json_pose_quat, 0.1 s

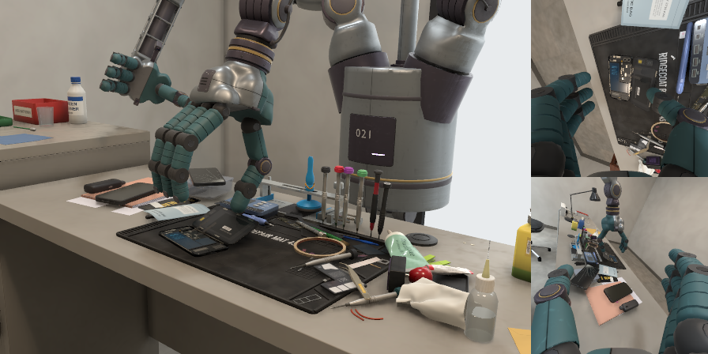R 643 -381 237, 49 87 -7, 82 -42 39, 202, tips 0 -119 232, 37 116 235, 0 116 235, -37 116 235. L 882 72 92, 35 -8 -93, -91 19 -36, 120, tips 0 75 231, 37 -72 235, 0 -73 235, -37 -73 235. Camera 1513 738 333, -74 -63 -23, -65 76 2
{"right": {"position": [0.643, -0.381, 0.237], "rotation": [0.220, -0.544, -0.489, -0.645], "gripper": 0.202, "thumb": [0.000, -0.119, 0.232], "index": [0.037, 0.116, 0.235], "middle": [0.000, 0.116, 0.235], "ring": [-0.037, 0.116, 0.235]}, "left": {"position": [0.882, 0.072, 0.092], "rotation": [0.113, -0.619, 0.764, -0.142], "gripper": 0.120, "thumb": [0.000, 0.075, 0.231], "index": [0.037, -0.072, 0.235], "middle": [0.000, -0.073, 0.235], "ring": [-0.037, -0.073, 0.235]}}

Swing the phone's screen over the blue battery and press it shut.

{"right": {"rotation": [0.220, -0.543, -0.490, -0.645]}, "left": {"position": [0.896, 0.068, 0.107], "rotation": [0.115, -0.618, 0.764, -0.143], "gripper": 0.119, "thumb": [0.000, 0.074, 0.231], "index": [0.037, -0.073, 0.235]}}
